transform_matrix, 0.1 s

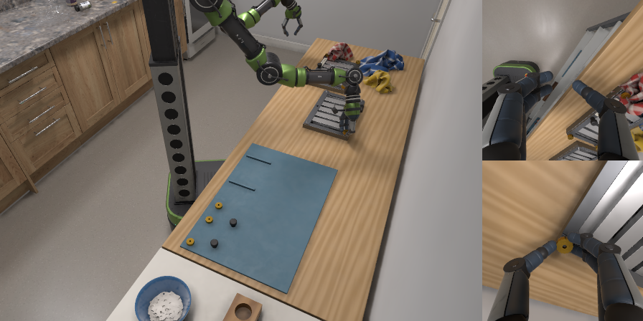R 651 -314 905, -1 0 -100, -7 100 0, 18, tips 0 -17 145, 12 16 146, -12 19 147. L 541 476 998, 0 -1 -100, 100 -4 0, 30, tips 0 24 145, 12 -23 146, -12 -23 147. Base. Camera 103 -1499 1904, 5 72 -69, 100 -8 0
right matrix: -0.998 -0.067 -0.007 0.651 -0.067 0.998 0.002 -0.314 0.007 0.003 -1.000 0.905; gripper: 0.018; thumb: 0.000 -0.017 0.145; index: 0.012 0.016 0.146; middle: -0.012 0.019 0.147
left matrix: 0.040 0.999 0.002 0.541 0.999 -0.040 -0.006 0.476 -0.005 0.002 -1.000 0.998; gripper: 0.030; thumb: 0.000 0.024 0.145; index: 0.012 -0.023 0.146; middle: -0.012 -0.023 0.147
base: 0.000 0.000 0.000

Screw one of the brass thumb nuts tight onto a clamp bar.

right matrix: -0.998 -0.060 -0.005 0.652 -0.060 0.998 0.002 -0.314 0.005 0.002 -1.000 0.905; gripper: 0.023; thumb: 0.000 -0.020 0.145; index: 0.012 0.019 0.146; middle: -0.012 0.023 0.147
left matrix: 0.040 0.999 0.001 0.541 0.999 -0.040 -0.007 0.476 -0.007 0.001 -1.000 0.997; thumb: 0.000 0.023 0.145; index: 0.012 -0.022 0.146
